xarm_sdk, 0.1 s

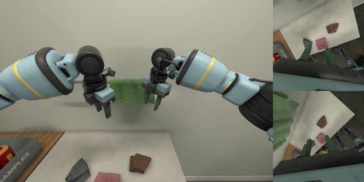R 516 -67 1225, 10 15 -98, -67 -72 -18, 45. L 456 131 1229, 23 1 -97, -58 -80 -15, 45. Base. Head 0 24. Camera 111 0 1473, 91 0 -41, 0 -100 0
right.set_servo_cartesian([515.6, -66.8, 1225.2, -169.8, 1.5, -42.3])
right.set_gripper_position(350)
left.set_servo_cartesian([455.8, 131.4, 1228.9, -171.4, -9.9, -37.7])
left.set_gripper_position(350)
base.move(0.0, 0.0, 0.0)
head.move(-0.1, 24.0)

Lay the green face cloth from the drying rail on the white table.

right.set_servo_cartesian([517.7, -74.2, 1255.1, -165.6, 1.6, -49.7])
left.set_servo_cartesian([471.5, 130.8, 1260.8, -167.6, -8.0, -43.3])
